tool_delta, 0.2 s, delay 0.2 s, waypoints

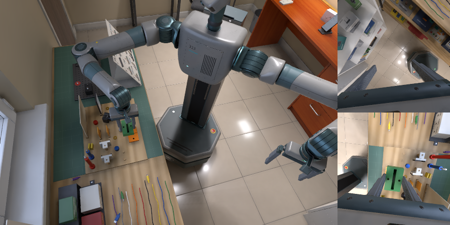R -167 983 538, 0 100 -1, -97 -1 -23, 56. L 520 839 281, 0 100 0, -87 0 48, 128. Base. Camera 1928, 4 84 54, 100 -5 0

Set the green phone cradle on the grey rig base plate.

R377542479500498535490 L500499500500500500500 B500500500
